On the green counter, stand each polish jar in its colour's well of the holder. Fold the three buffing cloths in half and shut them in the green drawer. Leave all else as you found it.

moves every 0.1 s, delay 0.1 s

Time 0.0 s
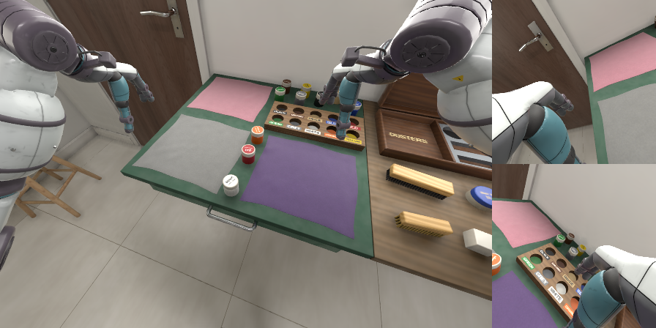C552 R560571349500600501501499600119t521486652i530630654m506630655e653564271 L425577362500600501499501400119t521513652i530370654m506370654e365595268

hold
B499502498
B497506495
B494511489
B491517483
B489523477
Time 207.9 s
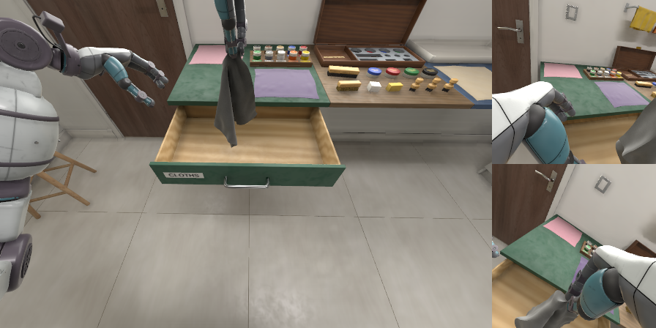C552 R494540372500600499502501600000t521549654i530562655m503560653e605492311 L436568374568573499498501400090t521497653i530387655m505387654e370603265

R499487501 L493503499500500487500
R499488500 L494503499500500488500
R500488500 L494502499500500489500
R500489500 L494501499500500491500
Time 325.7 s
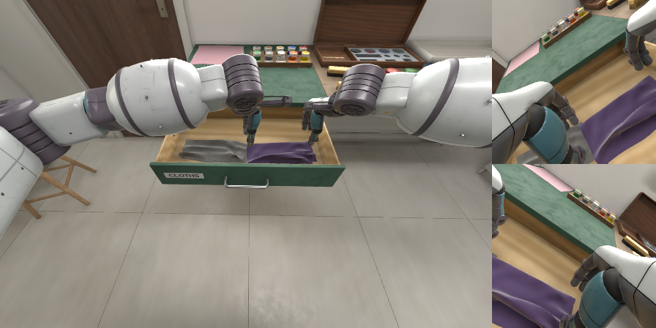C552 R557607369500600500501500600053t522521653i529594654m506594655e654534278 L506603364500600492499492400042t521473653i530411655m506411654e394558314

R474508494500501499500t500503500i500496500m500495500 L475487506502500500500e478489490
R474511494t500503500i500498500 L474486506502500500500
R475513494t500503499i500497500 L473486506502500500500
R480517495t501514497i500490498m500495498 L473486506502500500500
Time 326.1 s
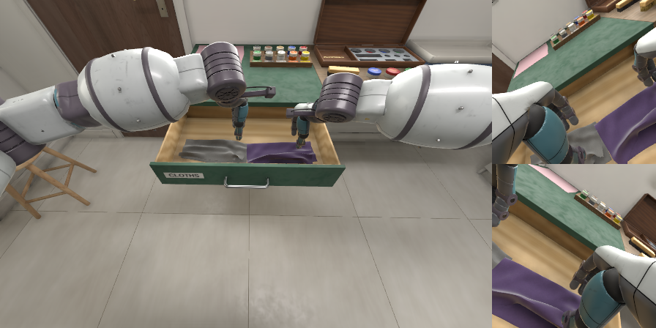C552 R547610366501600500502500600041t522527654i529588654m506588655e649536285 L496597367500600495499495400042t521473653i530411655m506411654e386554310

R484521496t500502500i500499500m500499500e489508512 L474486506502500500500
R489526497t500498500m500501500e493509508 L474487507502500500500
R492527498t499493501 L474487507502500500500
R496526498 L476488507
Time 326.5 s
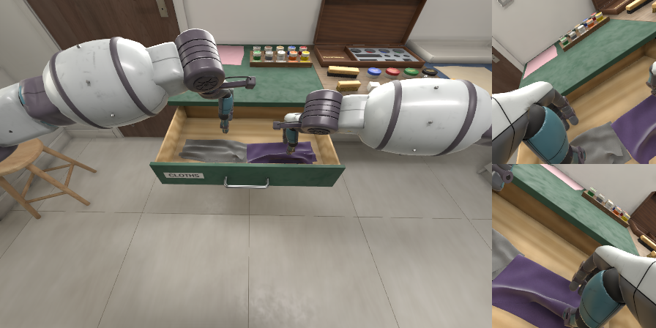C552 R541619365500600500502500600035t522531653i529586654m506586654e645540290 L485592369500600497498497400042t521473653i530411655m506411654e377552305

R498523499i500501500 L479489506501500500500e485491489
R499517500 L484492505
R500513500 L488494503
L493497502
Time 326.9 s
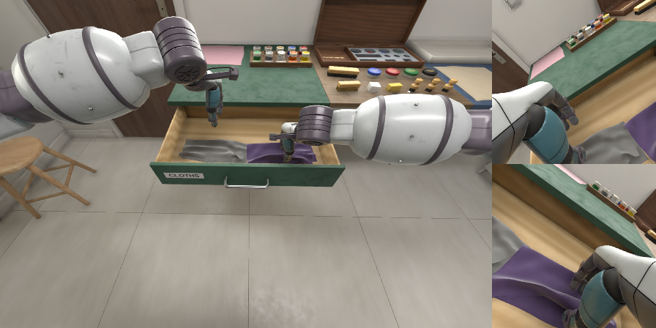C552 R540627365501600500502500600038t521528653i529587654m506587654e643545291 L478588372500600499498499400042t521473653i530411655m506411654e371549300

hold
hold
hold
R500500499t500501500i500499500m500499500
R500500498t500504500i500496500m500496500
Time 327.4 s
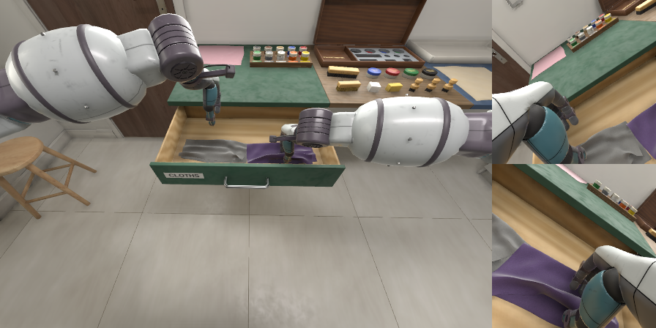C552 R540628365500600500502500600039t521528653i529587654m506587654e643545291 L476588372500600499498499400042t521473653i530411655m506411654e370548299

R500500498
Rt500504500i500496500m500496500
Rt500503500i500496500m500496500
Rt500503500i500496500m500496500
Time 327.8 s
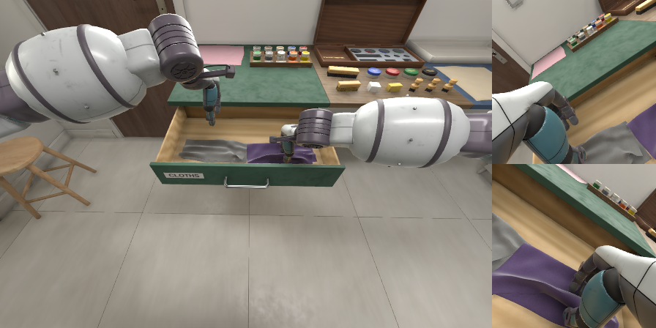C552 R540628364500600500502500600030t522533653i529583654m506583654e643546291 L476588372500600499498499400042t521473653i530411655m506411654e370548299

Rt500503500i500496500m500496500
Rt500503500i500496500m500496500
Rt500503500i500496500m500496500
Rt500503500i501496500m500496500
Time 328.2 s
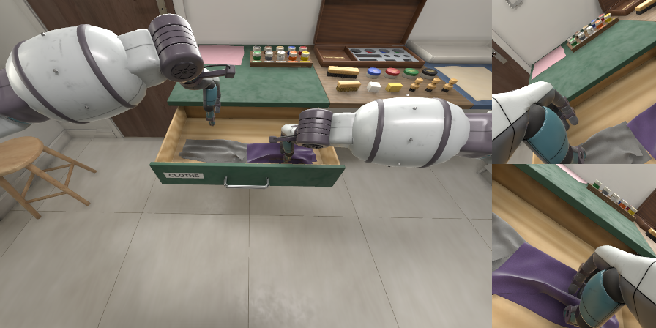C552 R540628364500600500502500600022t522536653i529578654m506578654e643546291 L476588372500600499498499400042t521473653i530411655m506411654e370548299

Rt500503500i501496500m500495500
Rt500504500i500496500m499495500
R500498499498500500500i500496500m499495500
R500495499497500501500t499504500i500495500m500495500
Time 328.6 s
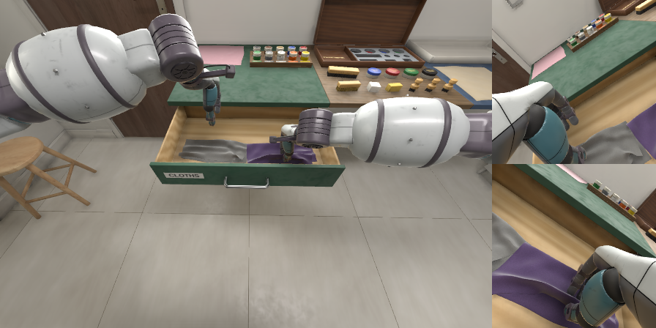C552 R540628364500600500502500600013t522540653i530573654m506572654e643546291 L476588372500600499498499400042t521473653i530411655m506411654e370548299

R500492500495500501500t499504500i500495500m500495500
R500490501493500500500i500495500m500495500
R499489501491500500500t500504500i500495500m500495500
R499488500491500500500t500504500i500495500m500495500
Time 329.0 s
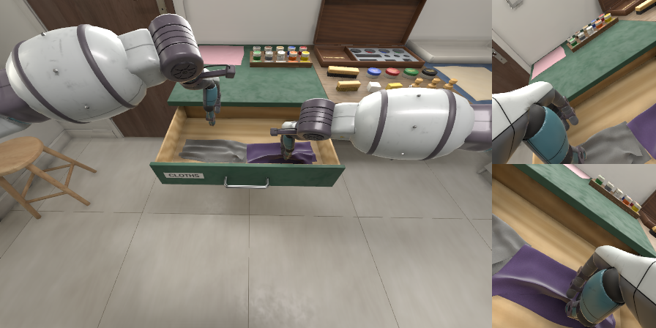C552 R540625364500600492502508600003t521544653i530567655m506567655e643543291 L476588372500600499498499400042t521473653i530411655m506411654e370548299

R500489499492500501500t500504500i500495500m500495500
R500491500495500501500t500504500i500495499m500496500
R500495500497500500500t500505500
R500498500t500506500
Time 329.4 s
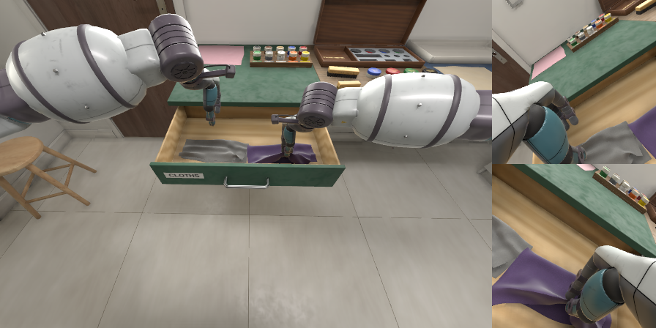C552 R540621363499599483501517599000t521546654i530564655m506561655e642540293 L476588372500600499498499400042t521473653i530411655m506411654e370548299

Rt501512496i499491497m501496498
Rt503526489i498480492m501491495
Rt505539481i498471486m501487492
Rt506540481
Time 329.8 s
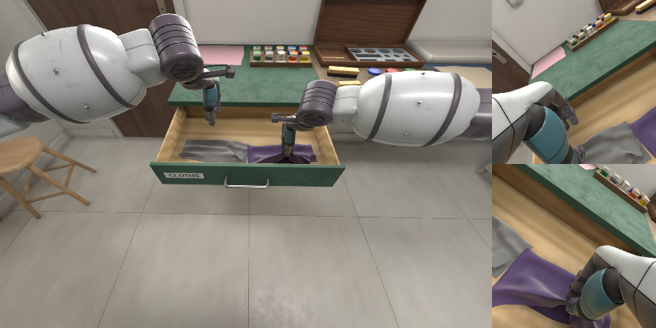C552 R540621363500598482502518598000t521547654i531562655m506560654e642540293 L476588372500600499498499400042t521473653i530411655m506411654e370548299

hold
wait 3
R500500502
R501500505499500500500
R501501509498500500500
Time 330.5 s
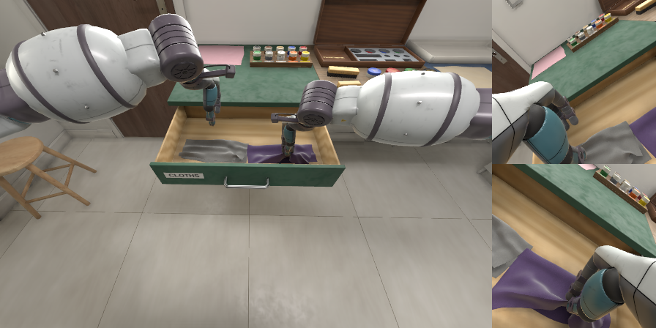C552 R540621363500598482501518598000t520548653i529563655m504559653e641540293 L476588372500600499498499400042t521473653i530411655m506411654e370548299

R502502510497501500500e494497506
R501505509496501500500e493498507
R501508507496500500500e495500505
R501509504
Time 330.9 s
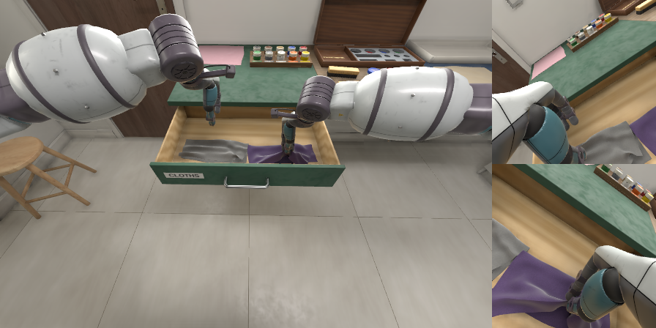C552 R541622366499598478502522598000t520548653i529563655m504559653e640539295 L476588372500600499498499400042t521473653i530411655m506411654e370548299

R501507502499500500500t506538482m503490494
R500504501t504524489i499486493m502499497
Rt502497498i500511500m501519502
R500500500t502477500i501528500m500528502
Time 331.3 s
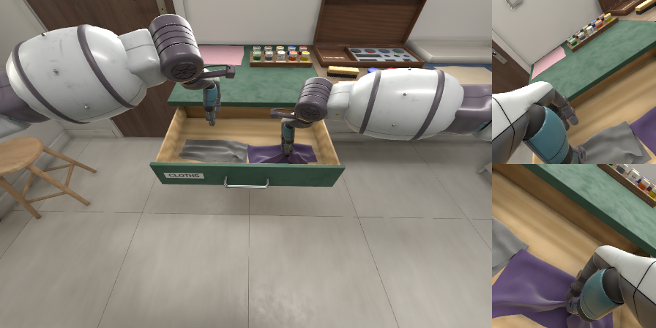C552 R541625367499597476502524597000t520548653i529563655m504559653e638540296 L476588372500600499498499400042t521473653i530411655m506411654e370548299

Rt502471501i501527500m501527501
Ri501524499m502518499
Rt500490500i500509499m502510499
Ri500503500m501505500
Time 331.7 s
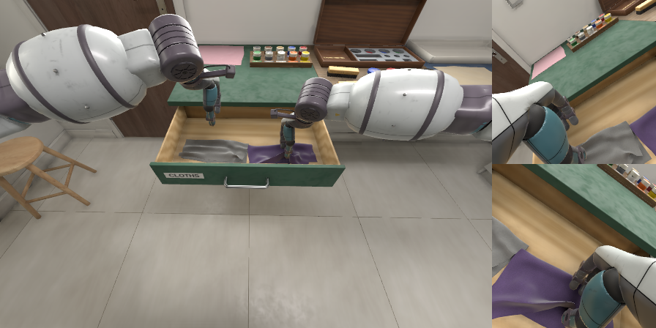C552 R541625368499597476502524597045t522524653i530591655m505588654e638540296 L476588372500600499498499400042t521473653i530411655m506411654e370548299

Rt500501500
hold
Ri500499500
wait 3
R500499500
R502496500
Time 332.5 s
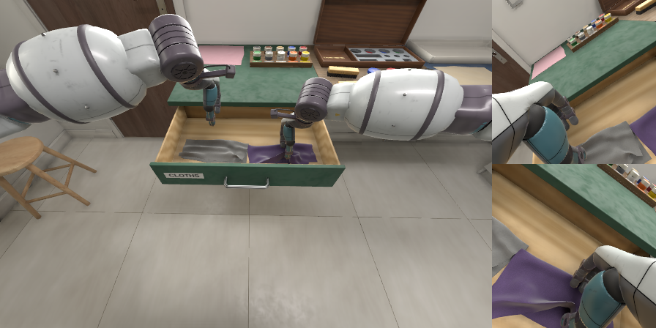C552 R541625368499597476502524597051t522522653i530593655m506593654e639540296 L476588372500600499498499400042t521473653i530411655m506411654e370548299

R504491499502500500500
R506484499504500500500
R507479498506500500500
R509477498507500500500
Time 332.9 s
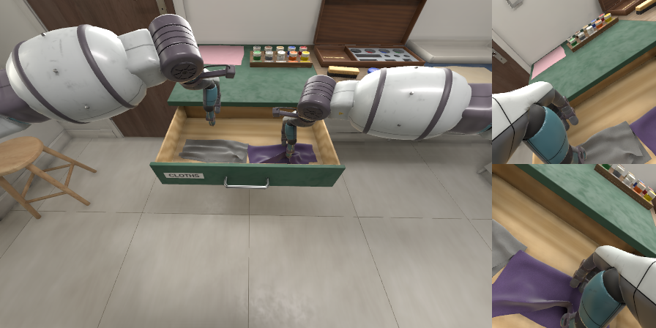C552 R542622367500598479502521598051t522522653i530593655m506593654e640539294 L476588372500600499498499400042t521473653i530411655m506411654e370548299

R509477497507500500500
R509478497506500500500
R508478497506500500500
R506482498505500500500e508491491
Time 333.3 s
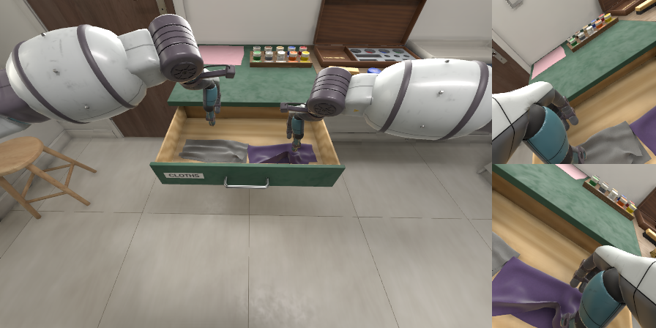C552 R545612367499599488502512599051t522522653i530593655m506593654e645536289 L476588372500600499498499400042t521473653i530411655m506411654e370548299

R505486499
hold
R501498500500500499500
hold
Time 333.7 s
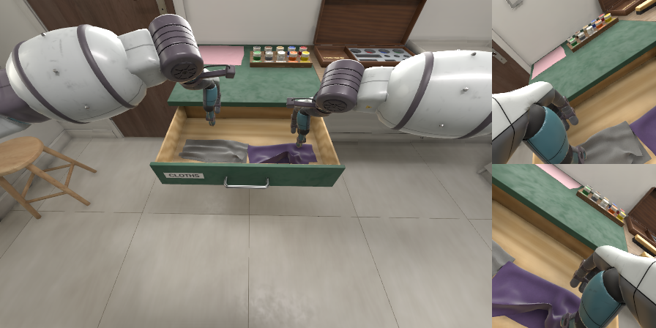C552 R548606366499600493502507600051t522522653i530593655m506593654e648533286 L476588372500600499498499400042t521473653i530411655m506411654e370548299

hold
hold
R502501500t500496500i500504500m500504500 L505502499501500500500t500503500i500497500m500497500
R504501501501500500500t500493500i500507500m500508500 L509504498501500499500t500507500i500493500m500493500
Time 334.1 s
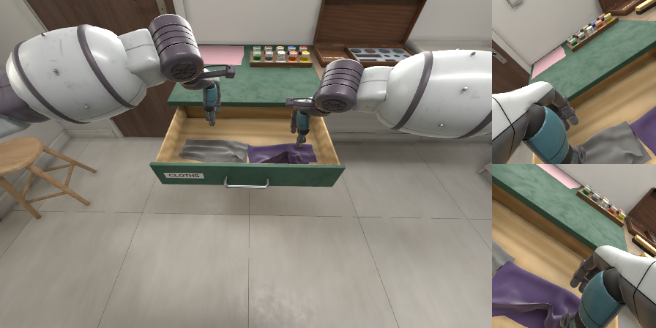C552 R548606366500600493502507600051t522522653i530593655m506593654e648533287 L476588372500600499498499400042t521473653i530411655m506411654e370548299

R506502502502500499500t500490500i500510500m500510500 L516507497501500497500t500510500i500490500m500490500
R507503502503500499500t500489500i500511500m500511500 L520509497502500496500t500511500i500489500m500489500
R508504502504500498500t500488500i500511500m500511500 L525512496503500494500t500512500i500489500m500489500
R509505501504500497500t500488500i500511500m500511500 L528513496503500493500t500512500i500489500m500489500e509513505
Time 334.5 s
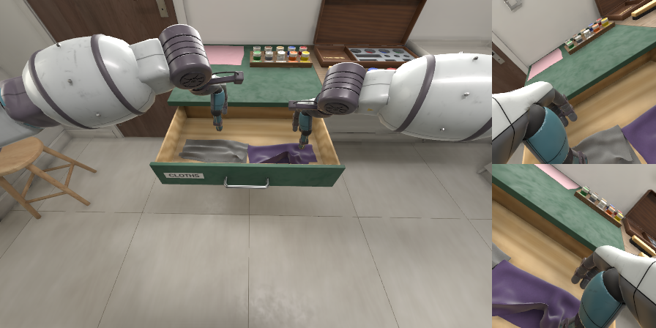C552 R550607367501600496502504600073t521512653i530605655m506605654e649534285 L483591371504600501498501400064t521484653i530399655m505399654e373551301

R510506502505499496500t500488500i500511500m500511500 L530514495504499491500t500512500i500489500m500489500e511514505
R510508502506499496500t500488500i500511500m500511500 L530514495504499491500t500512500i500489500m500489500
R509509502506500496500t500488500i500511500m500512500 L530517495504499490500t500512500i500489500m500489500
R506510501506500496500t500489499i500508500m500512500 L528519496504500490500t500511500i500489500m500489500
